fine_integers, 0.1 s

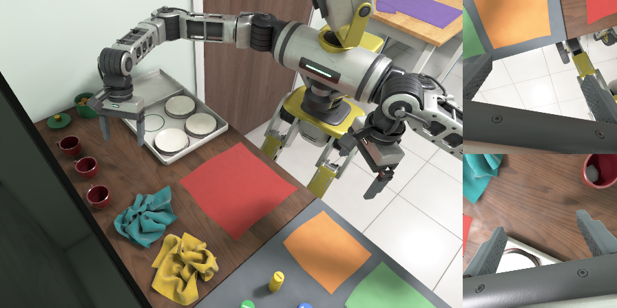R 531 -330 126, 25 14 -96, 48 -88 0, 86. L 303 218 222, 0 0 -100, -63 -78 0, 110. Base. Camera 813 236 750, -53 -38 -76, -63 78 5
53054,-32972,12614,-29462,-7595,-4334,8600,30297,21782,22219,-29592,10470,23,11000,0,0,0

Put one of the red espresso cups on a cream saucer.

56882,-31971,12199,-29376,-7298,-4908,8300,30287,21786,22214,-29597,10471,28,11000,-18,0,0
